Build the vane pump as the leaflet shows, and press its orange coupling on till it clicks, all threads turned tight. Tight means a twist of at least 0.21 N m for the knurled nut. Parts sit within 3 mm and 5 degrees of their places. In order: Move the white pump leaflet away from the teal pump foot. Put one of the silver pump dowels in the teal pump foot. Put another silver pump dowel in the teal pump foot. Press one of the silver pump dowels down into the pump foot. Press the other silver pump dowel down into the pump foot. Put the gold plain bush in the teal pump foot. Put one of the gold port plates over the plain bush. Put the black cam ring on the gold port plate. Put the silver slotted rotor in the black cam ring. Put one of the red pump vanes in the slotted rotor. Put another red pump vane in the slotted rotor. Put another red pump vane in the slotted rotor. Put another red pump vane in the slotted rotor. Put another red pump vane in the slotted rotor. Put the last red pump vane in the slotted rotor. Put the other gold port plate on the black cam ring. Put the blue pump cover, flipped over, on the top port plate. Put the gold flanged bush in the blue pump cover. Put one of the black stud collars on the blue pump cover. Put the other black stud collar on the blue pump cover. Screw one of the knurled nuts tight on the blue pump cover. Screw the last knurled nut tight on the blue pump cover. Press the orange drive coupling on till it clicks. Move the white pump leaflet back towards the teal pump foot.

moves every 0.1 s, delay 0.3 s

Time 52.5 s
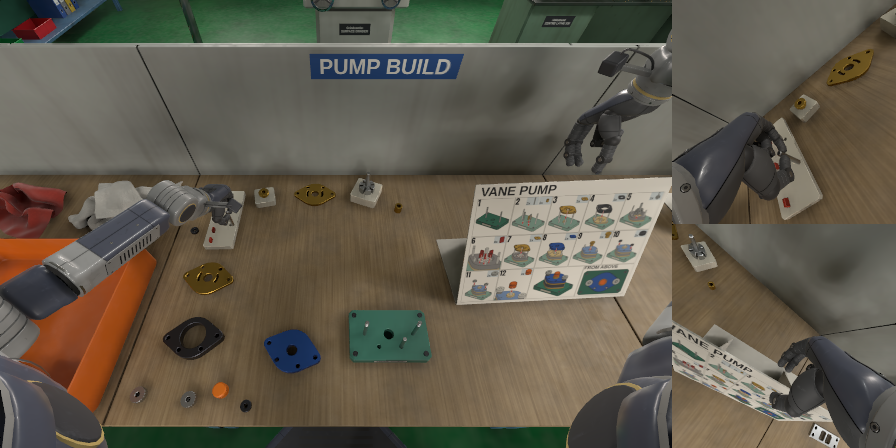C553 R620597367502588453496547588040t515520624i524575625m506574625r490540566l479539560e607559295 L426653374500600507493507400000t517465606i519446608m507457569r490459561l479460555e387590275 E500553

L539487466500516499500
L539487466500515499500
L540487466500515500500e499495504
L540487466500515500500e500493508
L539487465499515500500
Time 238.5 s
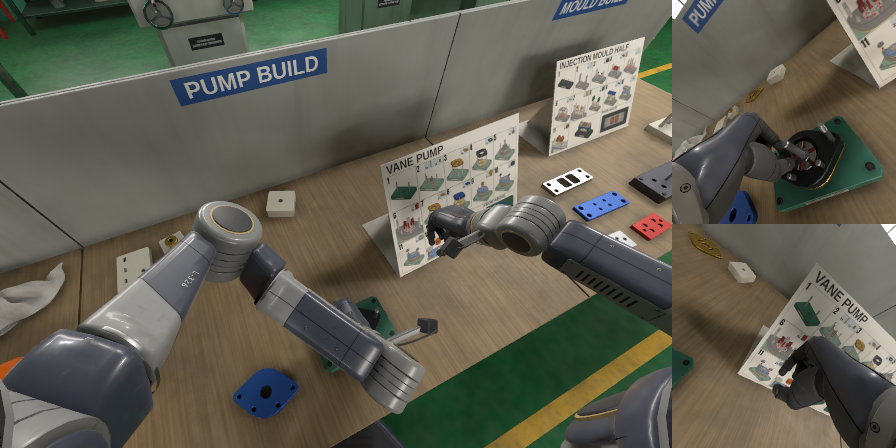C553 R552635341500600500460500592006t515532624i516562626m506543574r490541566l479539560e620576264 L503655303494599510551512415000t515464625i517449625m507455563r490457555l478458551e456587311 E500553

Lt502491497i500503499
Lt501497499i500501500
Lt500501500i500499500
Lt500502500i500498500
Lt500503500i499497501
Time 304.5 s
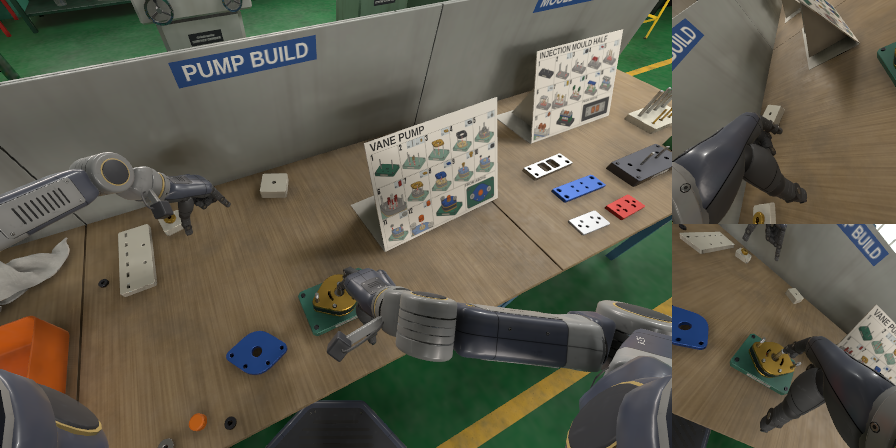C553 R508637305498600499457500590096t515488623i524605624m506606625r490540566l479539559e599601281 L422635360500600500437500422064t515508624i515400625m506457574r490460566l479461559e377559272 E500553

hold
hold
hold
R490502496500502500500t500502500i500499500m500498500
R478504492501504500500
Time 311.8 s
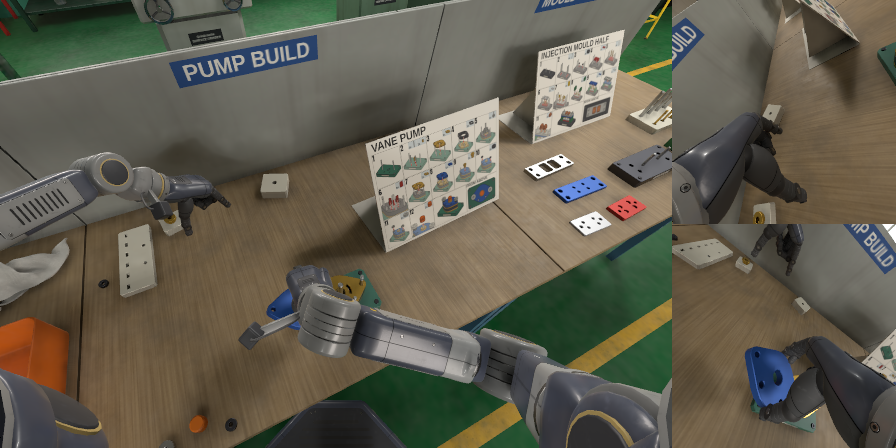C553 R484640312498600501464498593069t517505625i524594627m507585624r490542556l478542551e567621279 L422634360500600500437500422064t515508624i515400625m506457574r490460566l479461559e377559273 E500553

R510508505t498490504i501512498m500499502
R502504499t498490505i501502499m500499503
Rt500499501i500499499m500497501
Rt500503500i500496500m500495500
Rt500504500i500495500m500495500
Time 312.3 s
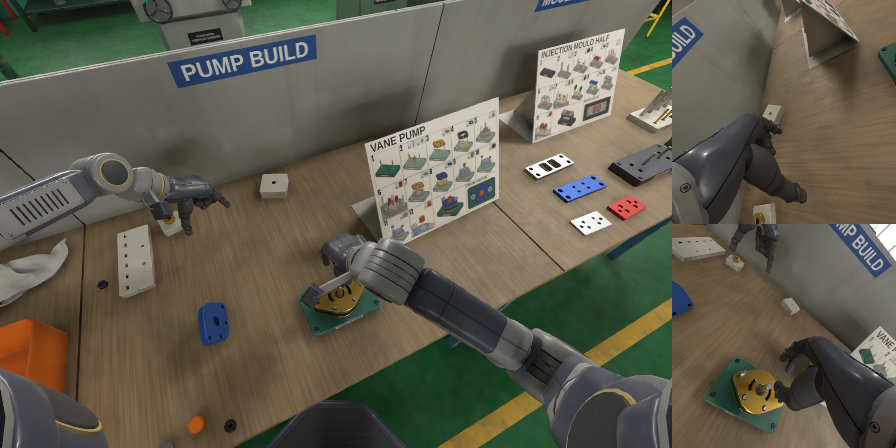C553 R499634322498600501455498589035t515532623i524591626m506573624r490540564l479539558e578618275 L422634359500600500437500422064t515508624i515400625m506457574r490460566l479461559e377559272 E500553

Rt500502500i500495500m500495500
Rt500503500i500496500m500495500
Rt500503500i500495500m500495500
Ri500495500m500495500
Rt500503500i500495500m500495500
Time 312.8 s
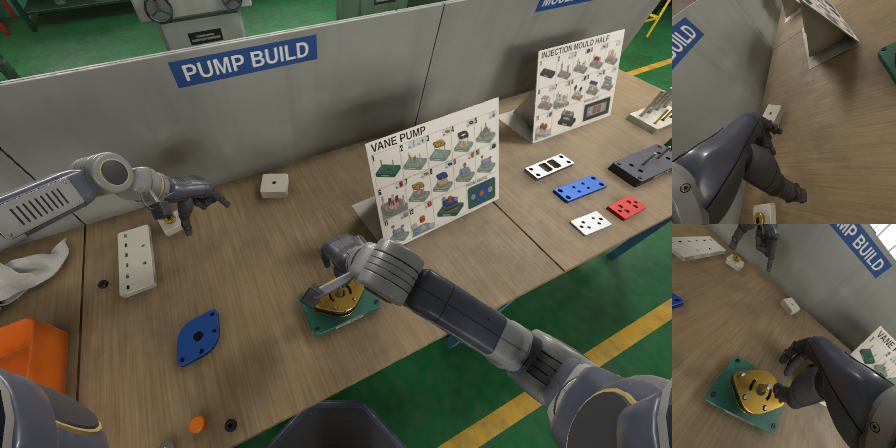C553 R499634322498600501455498590026t515533624i524582626m506566625r490540566l479539560e579618275 L422634359500600500437500422064t515508624i515400625m506457574r490460566l479461559e377559272 E500553

Rt500503500i500495500m500495500
Rt500503500i500494500m500495500
Rt500503500i500494500m500495500
Rt500504500i500494500m500495500
Rt500504500i500494500m500496500
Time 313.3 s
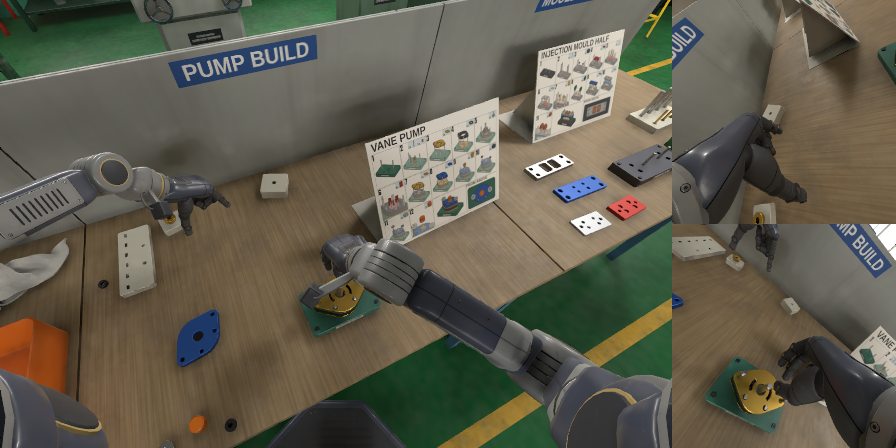C553 R499634322498600501455498590014t515538624i524575626m506558626r490540566l479539560e579618275 L422634360500600500437500422064t515508624i515400625m506457574r490460566l479461559e377559272 E500553

Ri500494500
R499496498t500489500m500511500
R495487497500498500500t500480500i500506500m500520500
R486485495500495500500t500474500i500516500m500526500
R471495492500491500500t500473500i500523500m500526500
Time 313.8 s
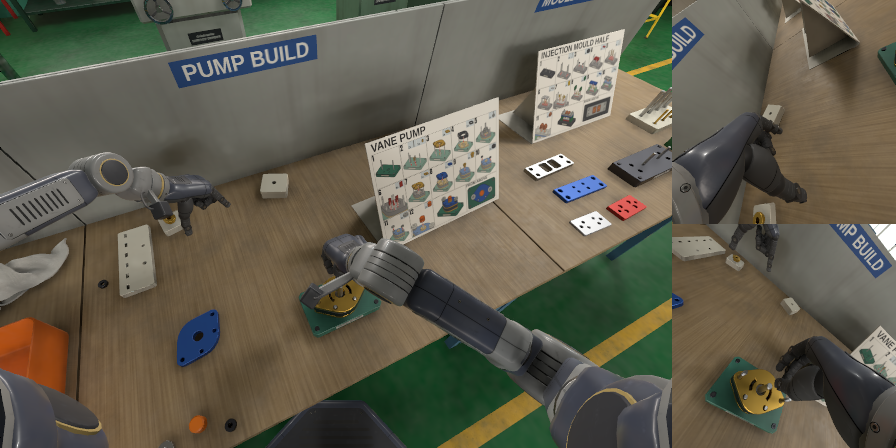C553 R499634322498600501455498590002t515542625i524565626m506552626r490540566l479539560e579618275 L422634360500600500437500422064t515508624i515400625m506457574r490460566l479461559e377559272 E500553

R456506489500488500500t500473499i500525499m500526499
R445512486500485500500t500474499i500522500m500525499e473492526
R440515484501483500500e469490526
R438516484501482501500i500508499e464489524
R438516483500482501500e461488521
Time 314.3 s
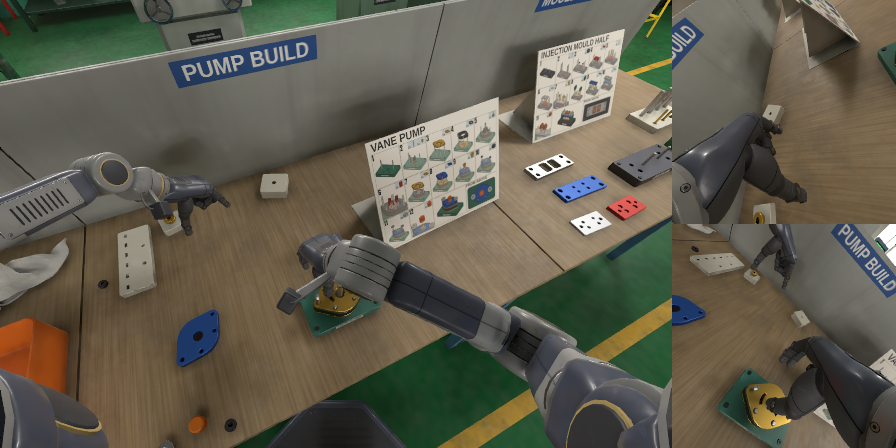C553 R489631320499600501447498585058t515511625i524584626m506584626r490540566l479539560e571616285 L422634360500600500437500422064t515508624i515400625m506457574r490460566l479461559e377559272 E500553

R438515483500482501500e458486518
R438515484500482501500e456485514
R440515485501483501500e455484510
R445515486501484501500
R455517488500487501500
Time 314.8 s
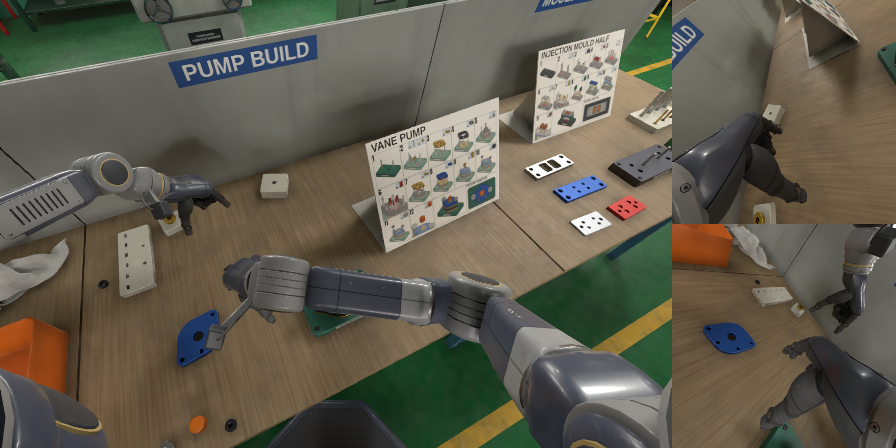C553 R452640310499600500420499560096t515489624i524604625m506604625r490540566l479539560e550609298 L422634359500600500437500422064t515508624i515400625m506457574r490460566l479461559e377559272 E500553

R468518492500491502500
R484518496501495502500
R496516499501498501500
R501509500
hold
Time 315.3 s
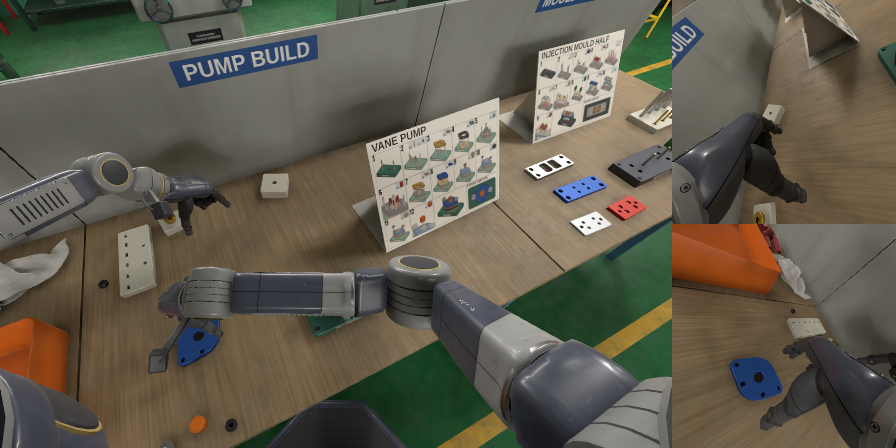C553 R424650302499600500407499537096t515489624i524604625m506604625r490540566l479539560e528602299 L422634359500600500437500422064t515508624i515400625m506457574r490460566l479461559e377559272 E500553

hold
hold
R499507498
R497514498
R497519498500501500500
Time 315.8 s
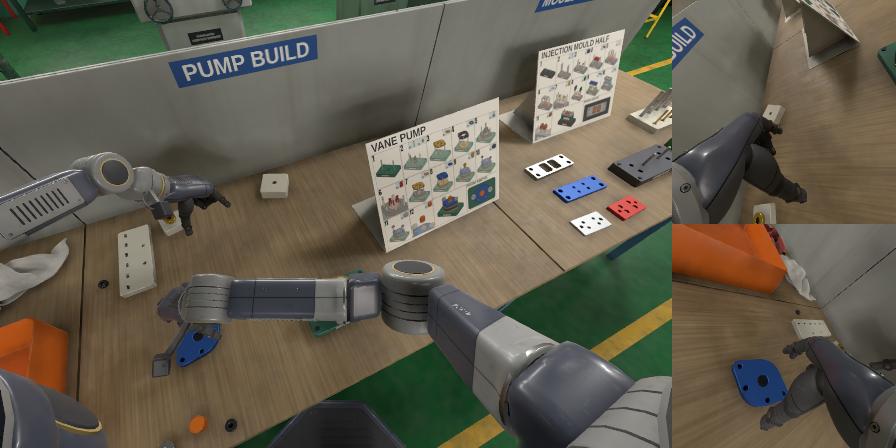C553 R423654302498600501406498535096t515489624i524604625m506604625r490540566l479539560e527603298 L422634359500600500437500422064t515508624i515400625m506457574r490460566l479461559e377559272 E500553

R496521497
R497519497
R499515498500501500500e495500498
R501513499
R501510499
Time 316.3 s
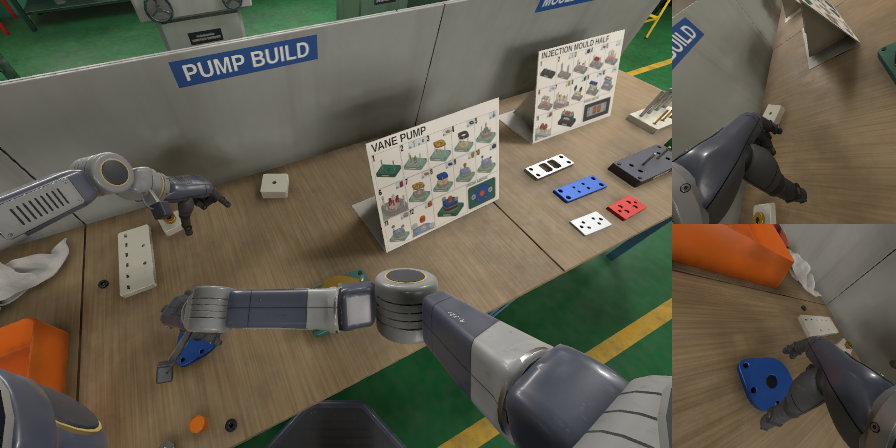C553 R421663302499600501407498536096t515489624i524604625m506604625r490540566l479539560e525604295 L422634359500600500437500422064t515508624i515400625m506457574r490460566l479461559e377559272 E500553

R501506499
hold
hold
hold
Rt500508501i500495501m500495500
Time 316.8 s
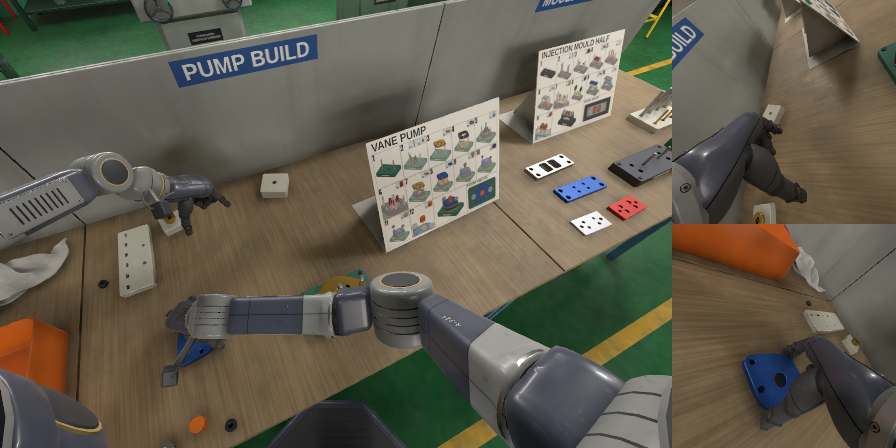C553 R420669302499600501407498537096t515489624i524604625m506604625r490540566l479539560e524605294 L422634359500600500437500422064t515508624i515400625m506457574r490460566l479461559e377559272 E500553

hold
Ri500495500m500495500
Rt500499500i500496499m500495500
Ri500501500m500495500
Rm500495500
Rt500506501i500496500m500498500
Rt500519502i499488501m500492500r500500498l500500498
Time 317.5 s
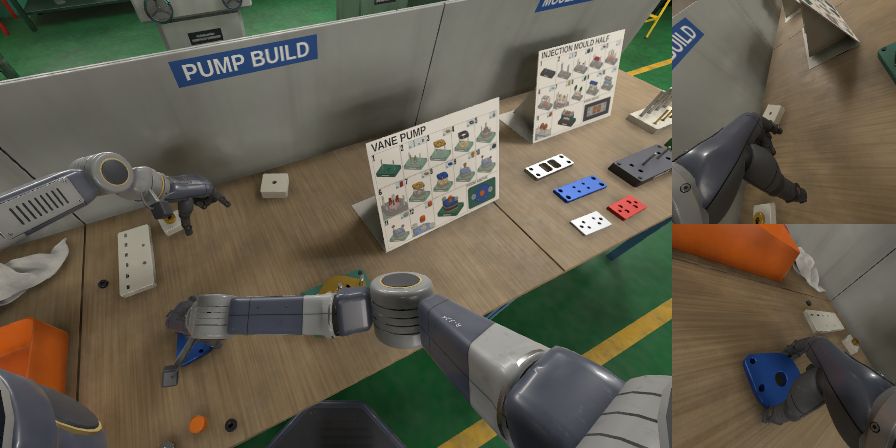C553 R420669302499600501407498537088t515495624i524598625m506598625r490540566l479539560e524605294 L422634359500600500437500422064t515508624i515400625m506457574r490460566l479461559e377559272 E500553

Rt500531501i499483501m500486499r500500497
Rt501534500i499483501m500483499r500500497l501500497
Rt501534500i499482501m500483499r500500497
Rr500500497l501501497
Rr500500497
Rr500500497l500500498
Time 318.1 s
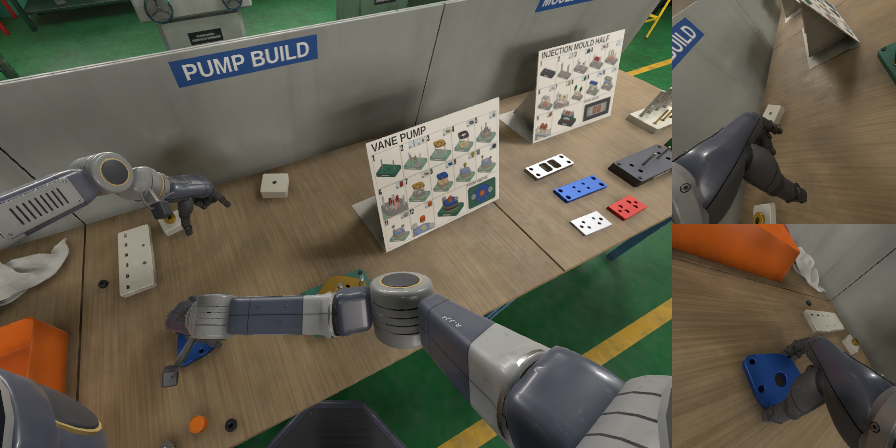C553 R420669302499600501407499537083t515497625i524595626m506595625r490540563l479539557e524605294 L422634359500600500437500422064t515508624i515400625m506457574r490460566l479461559e377559272 E500553

Rr500501497l500500498
hold
Rr500501498l500501498
hold
hold
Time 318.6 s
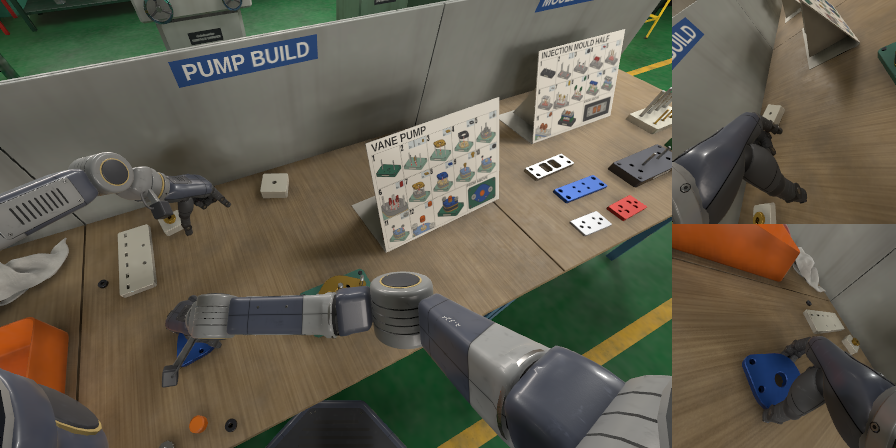C553 R420669302499600501407498537083t515497625i524595626m506595625r490541559l479540554e524605294 L422634359500600500437500422064t515508624i515400625m506457574r490460566l479461559e377559272 E500553

R501497499r499501499l500501499
R501495499500499501500
R501493500
R501492499
R501490499
R501488499
R501487499
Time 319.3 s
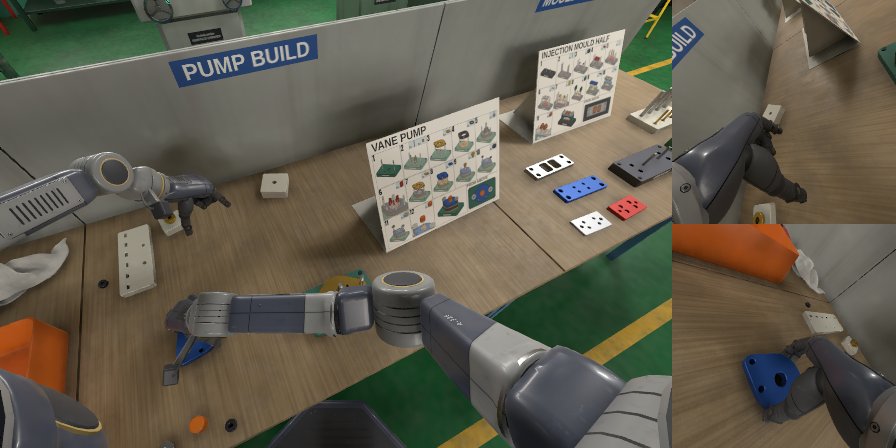C553 R421667302498600501407498536083t515497625i524595626m506595625r490542556l478542551e524605294 L422634359500600500437500422064t515508624i515400625m506457574r490460566l479461559e377559272 E500553

R501488499
R501492499
Rt502533500i498482501r500501499
hold
hold
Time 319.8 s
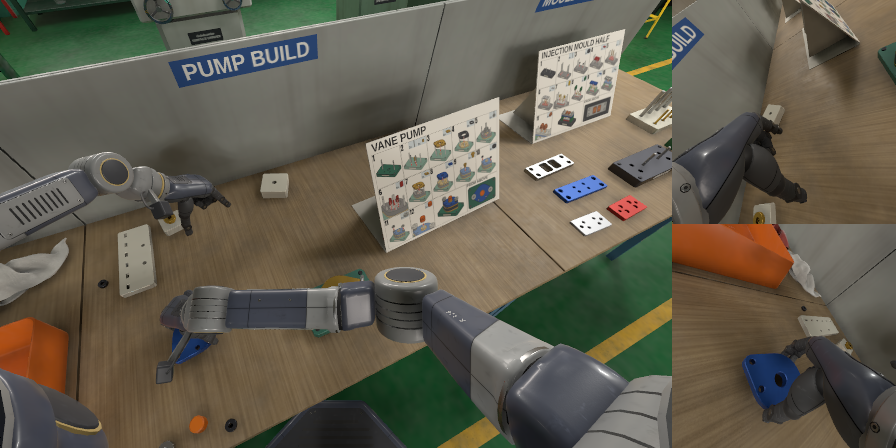C553 R421662302498600501407498536083t515497625i524595626m506595625r490542556l478542551e525604295 L422634359500600500437500422064t515508624i515400625m506457574r490460566l479461559e377559272 E500553

R509495501500503500500
R519491503500505500500
R529487506500507500500
R536485508500509500500e530508502
R542482510500511500500e533508500
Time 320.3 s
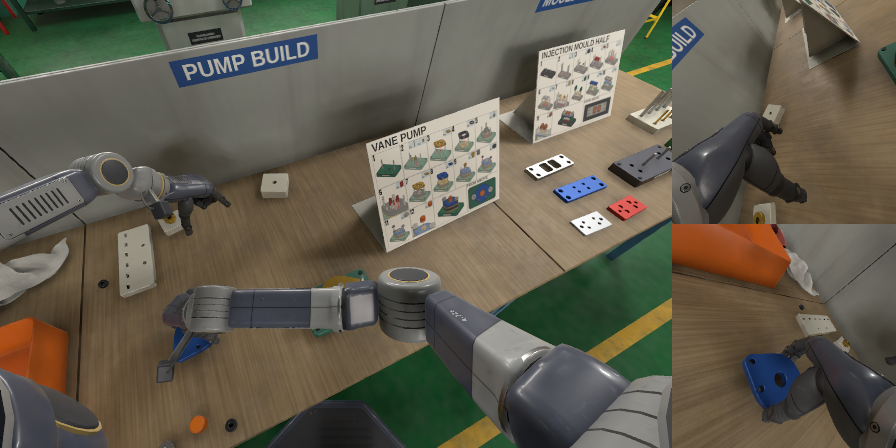C553 R423661302498600501408498539083t516497625i524595626m506594625r490543556l478542551e527605296 L422634359500600500437500422064t515508624i515400625m506457574r490460566l479461559e378559272 E500553

R546480510500513499500e535510496
R548480510500513499500e535511493
R548480511500513499500e534510491
R549479511500513499500e531509489
R549479511500513499500e530508487
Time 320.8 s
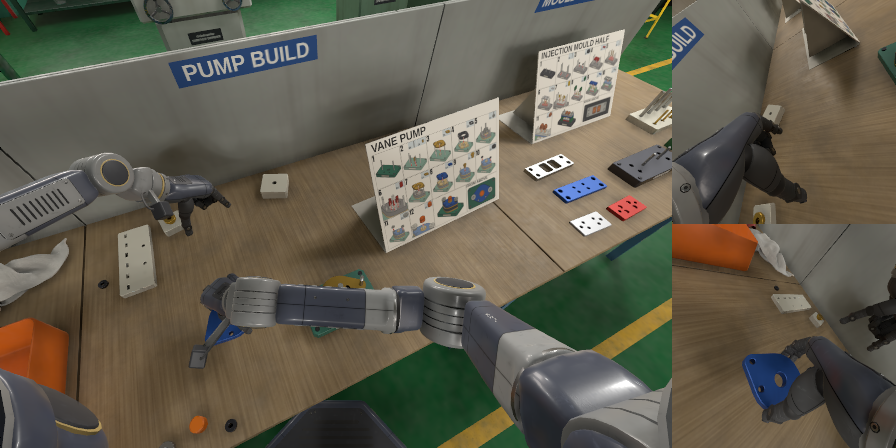C553 R444652308498600501417498556083t516497625i524595626m506594625r490543556l478542551e544611295 L422635359500600500437500422064t515508624i515400625m506457574r490460566l479461559e377559272 E500553

R549480511500513499500e528507486
R549480511500513499500e525505486
R548480511500513499500e523504486
R548480511500513499500e522503486
R549482511500513499500e521503485
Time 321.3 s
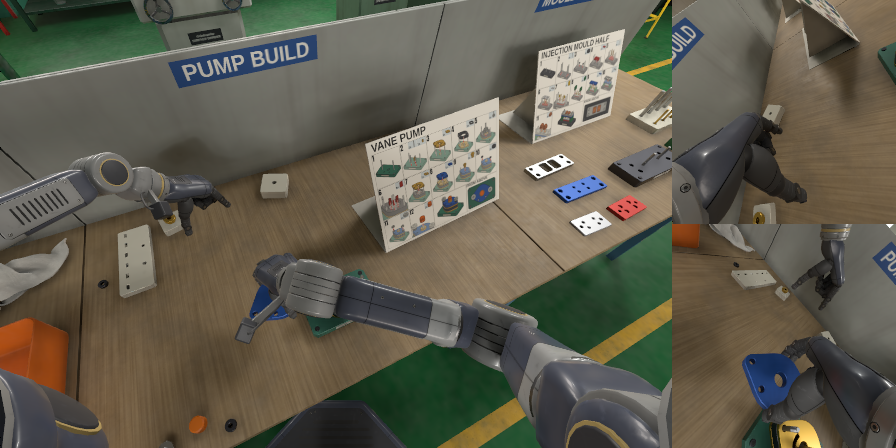C553 R470641315498600502434498575083t516497625i524595626m506594625r490543556l478542551e562616288 L422634359500600500437500422064t515508624i515400625m506457574r490460566l479461559e377559272 E500553

R547487511500513499500e519503483
R536503508500510499500e515506478
R524517504500506499500e511508474
R512520502500503499500e506507478
R504516500e503504486
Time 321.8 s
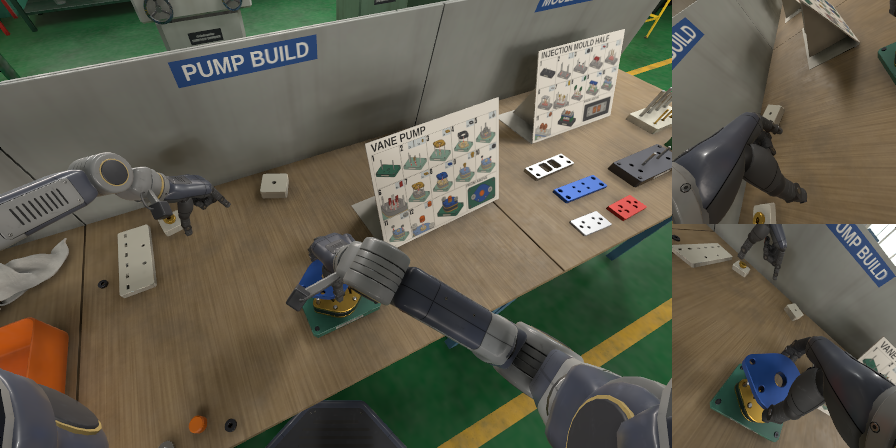C553 R496633322499600502454498589083t516497625i524595626m506594625r490543556l478542551e574619278 L422634359500600500437500422064t515508624i515400625m506457574r490460566l479461559e377559272 E500553

R501509499e501501494
Re501500499
Rt500533500m501484499
R501499498
R501500498
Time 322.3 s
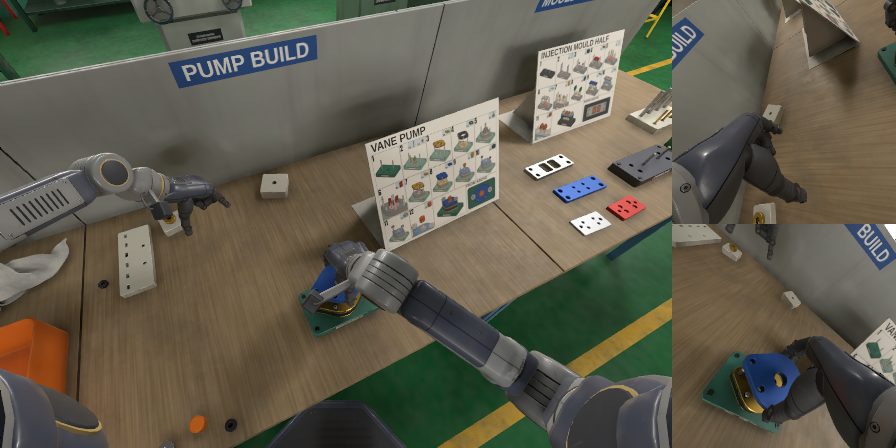C553 R500641323500600502458498591083t516497625i524595626m506594625r490543556l478542551e577622268 L422635360500600500437500422064t515508624i515400625m506457574r490460566l479461559e377559272 E500553

R502504499499501501500
R502507499499502502500
R502506499
R502504499
R501503499
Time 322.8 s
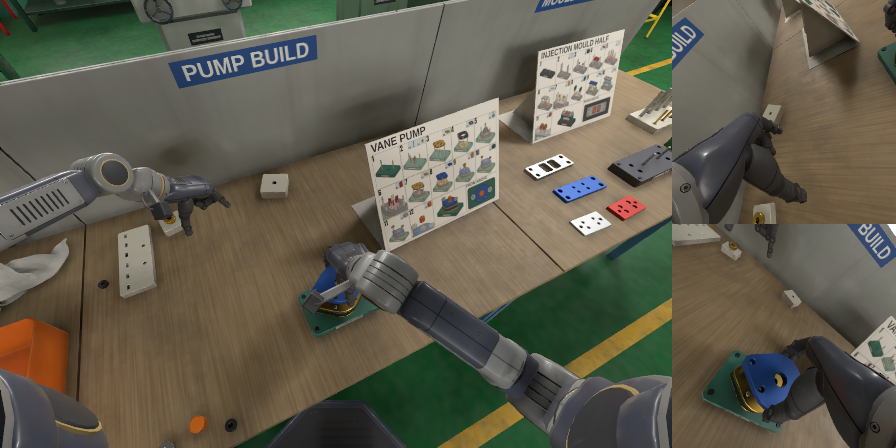C553 R500642323500600501458499591083t515497625i524595626m506594625r490543556l478542551e577622267 L422635359500600500437500422064t515508624i515400625m506457574r490460566l479461559e377559272 E500553

R501502499
R501502498
R501502498
hold
R502500499t503533500i497482501m500483499
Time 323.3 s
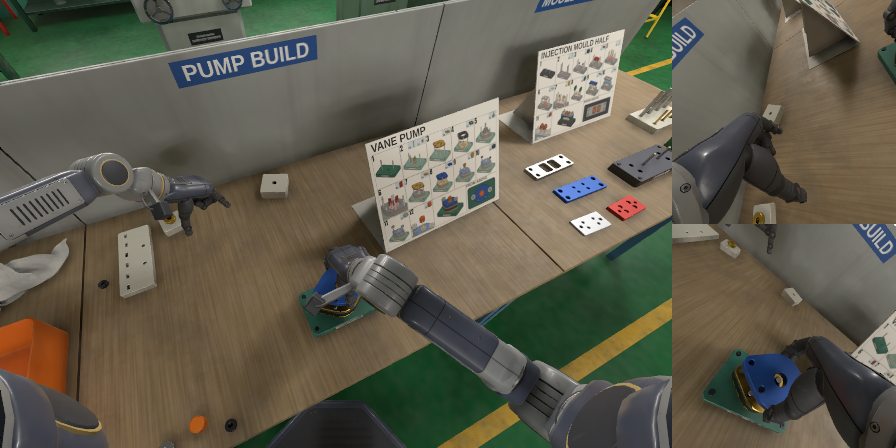C553 R500645323499600501459498591083t515497625i524595626m506595625r490543556l478542551e578622265 L422635359500600500437500422064t515508624i515400625m506457574r490460566l479461559e377559272 E500553

hold
hold
R501504498
R501510498
R501512498
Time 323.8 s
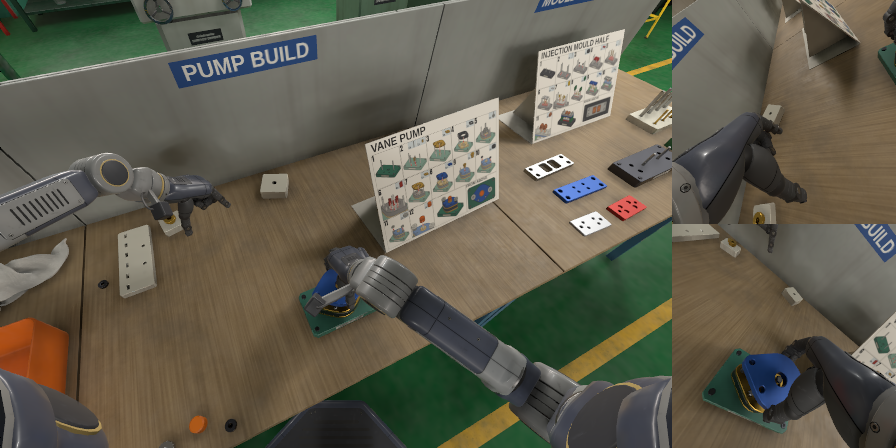C553 R500646323499600501459498591083t515497625i524595626m506595625r490543556l478542551e578623264 L422635359500600500437500422064t515508624i515400625m506457574r490460566l479461559e377559272 E500553

R501511498
R502512498
R502511498
R501506498
Rt504532500i498481501
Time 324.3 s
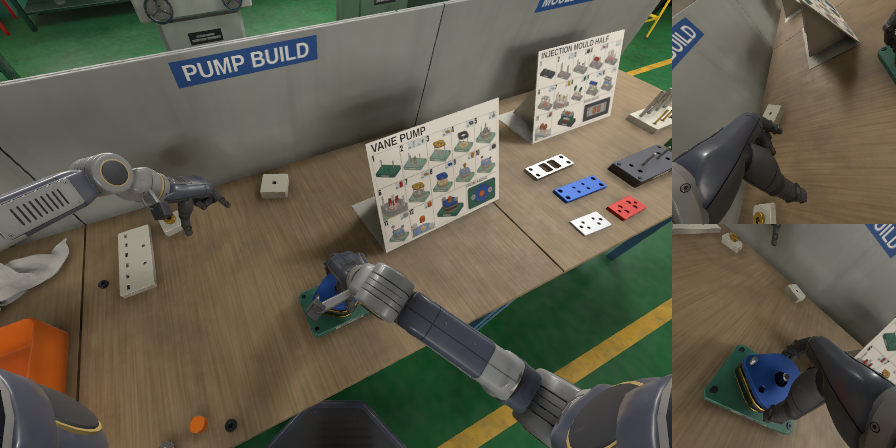C553 R500651323499600501459498591083t515497625i524596626m506595625r490543556l478542551e579623262 L422635359500600500437500422064t515508624i515400625m506457574r490460566l479461559e377559272 E500553

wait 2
Li500499500m500500501
Lt500501500i502498500m499499512
Lt500503499i505496499m498486534
Lt500504499i507495499m499456546
Li506495499m501443535
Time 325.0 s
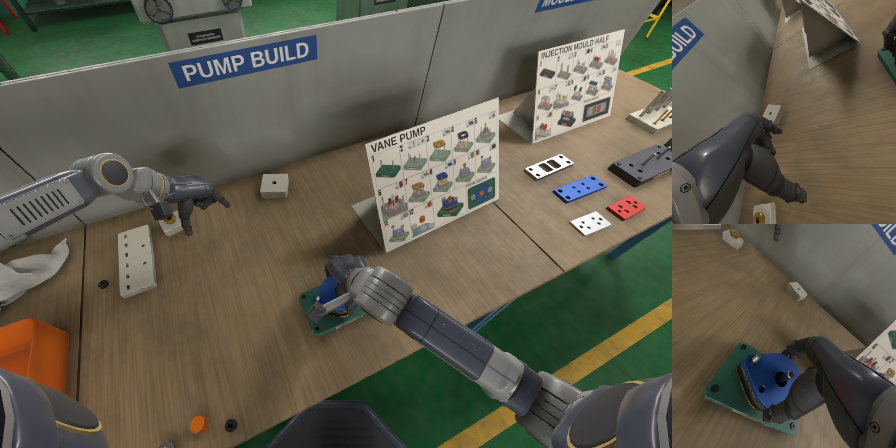C553 R500654323499600501459498591083t515498625i524596626m506595625r490543556l478542551e579623261 L422635359500600500437500422065t515508624i515399625m506457575r490460566l479461559e377559272 E500553

Lm502458514
Lt500501500m501477501
hold
Lm500495500
hold
